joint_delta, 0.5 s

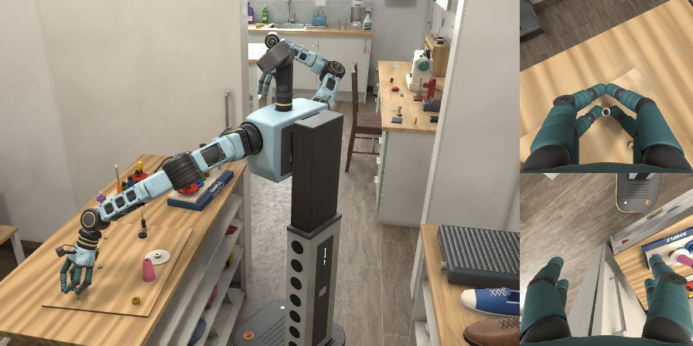R joints 137 67 -103 102 -65 116 129, 392 -329 397, 0 0 -100, 0 100 0, 112, tips 19 -66 131, 19 66 131, -19 66 131, -19 -66 131. L joints 69 107 -105 71 -106 43 -18, 197 823 61, -1 53 -85, 100 2 0, 0, tips 19 6 131, 19 -7 130, -19 -13 132, -19 12 131. Torso joints 754. Base. Camera -975 1264 979, 61 -67 -43, -74 -67 -1

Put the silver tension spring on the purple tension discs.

L500514525524488521496500t500498499i500503498m500507498r500494498 B500500500
